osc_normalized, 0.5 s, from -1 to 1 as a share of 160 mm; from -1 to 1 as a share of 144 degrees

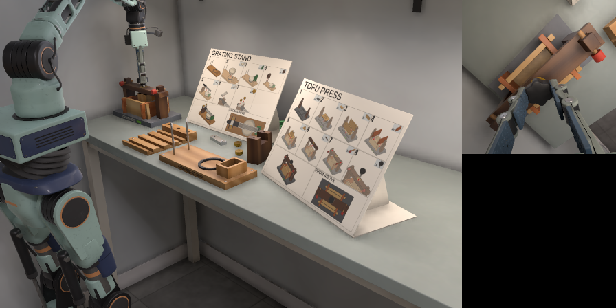R 639 230 170, 0 0 -100, -63 -78 0, 39. Base. Camera -738 -1237 612, 74 56 -37, 59 -81 -5

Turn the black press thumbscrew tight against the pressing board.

[-0.009, -0.005, -0.006, 0.000, 0.000, -0.382, 0.58, 0.000, 0.000, 0.000]
